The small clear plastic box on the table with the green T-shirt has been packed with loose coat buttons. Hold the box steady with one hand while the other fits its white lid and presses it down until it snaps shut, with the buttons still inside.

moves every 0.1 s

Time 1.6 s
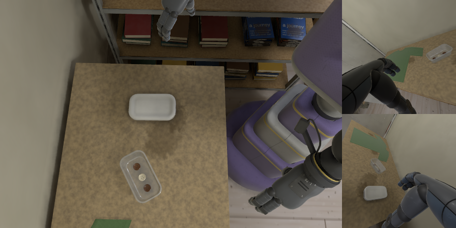C572 R503654364500600500428501431083t517489604i526592607m507592607e561610442 L553653258500600501573499569083t517511604i526408607m507408607e635610232

R502498500 L502499500
Rt500498499i500502499m500502499
Rt500492497i500508496m500508496
Rt498486492i500515491m500515491
Rt500484488i500517487m500517488
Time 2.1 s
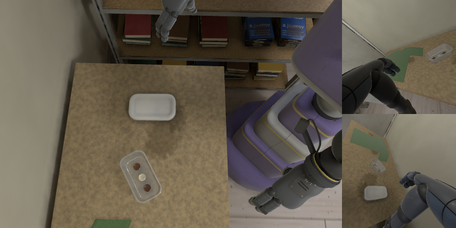C572 R503654363501600500428501431083t516479599i526603601m507603601e561610442 L553653258500600501573499569083t517511604i526408607m507408607e635610232

Rt499487489i500513489m500511491
Rt501493493m500507494
Rt503496497
Rt502499499i500502499
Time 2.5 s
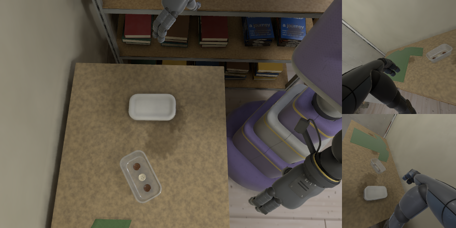C572 R503654363501600500428501431083t518469591i526612592m507612592e561610442 L553653258500600501573499569083t517511604i526408607m507408607e635610232

hold
Lt500502499i500499499m500499499
Rt499500499 Lt500507497i500493496m500493496
Lt499513493i500486491m500487492
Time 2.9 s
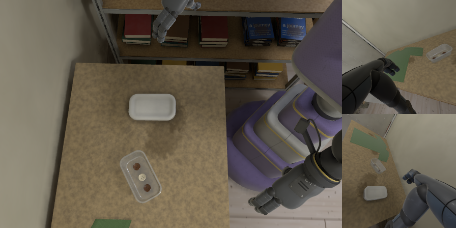C572 R503654364501600500428501431083t517469590i526613592m507613592e561610442 L553653258500600501573499569083t517515602i526404604m507404604e635610232

Lt500516489i500483489m500486491
Lt498513490i500486489m500487490
Lt498508493i500491493m500491493
Lt498504496
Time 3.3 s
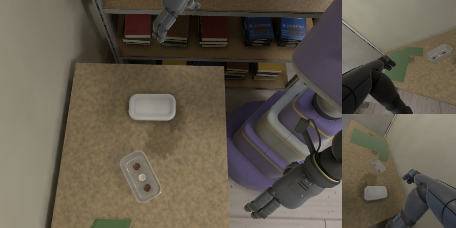C572 R503654364501600500428501431083t517469590i526613592m507613592e561610442 L553653258500600501573499569083t515530592i526388593m507388593e635610232

hold
hold
R500497496500499500500 L497495499502499503500t502500500
R497494490500497500500t500501501i500499501 L491491498505499506500t503500500i500501500
R495491483500495500500m500499501 L485487496508498508500t502497502i500503502m500502501
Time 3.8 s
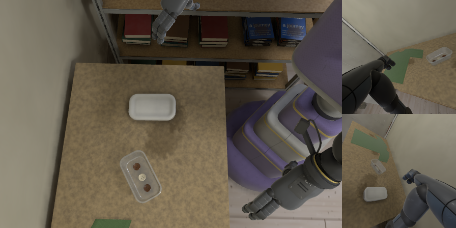C572 R502653362501600500429501429083t517469590i526613592m507613592e558608441 L551651258496600504572500569083t516531591i526387592m507387592e635610232

R493488478500494500500 L480484494511497511500t501498501i500502502m500502502
R491486474500492500500t500503503i500496502m500498501 L478482494512497513500t500496503i500504502m500502501
R490484471499491500500t500502502i500497502m500497502 L478482494512497513500t500499501i500502502m500502502
R490483470499491500500t500505504i500495503 L477481494513497513500t500497503i500504502m500502501
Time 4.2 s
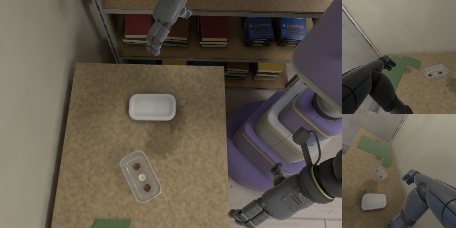C572 R498648351501600500438501422083t517472593i526610594m507610594e545598436 L541644256479596520569500572083t517528593i526390594m507390594e636611232

R489482471500491500500t500500501i500498502m500498502 L476481495513496513500t500500501i500501501m500501501
R489480472500491500500t500502502i500497502m500499501e469433469 L477482495512496514500t500498501i500503501m500501500
R489479473499491500500t500510506i500490504m500495502e476444464 L477482495512497514500t500492504i500508503m500503502
R491479473499490499500t500500499i500498501m500499501e482461466 L477482495512497513500t500499500i500500501m500499500
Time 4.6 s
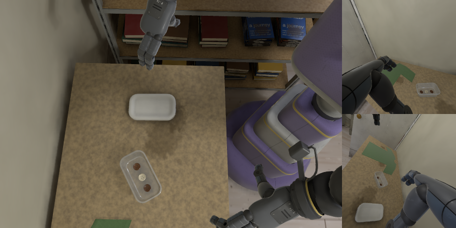C572 R492640339502600500449501414083t517476596i526606597m507606597e532572423 L529637254460584536565499576083t517525595i526393596m507393596e635613234

R490475474499489500500t500497498i500502500m500502500e486473469 L476481495512497513500t500495503i500504502m500501501
R491475475499489500500i500504499m500504499e488483472 L477482496512496513500t500503499i500499501m500499501
R490474476499489499500 L477482495513496514500t500499501i500504502m500501501
R491474478500489499500 L477482495513497514500t500503499i500500501m500500501
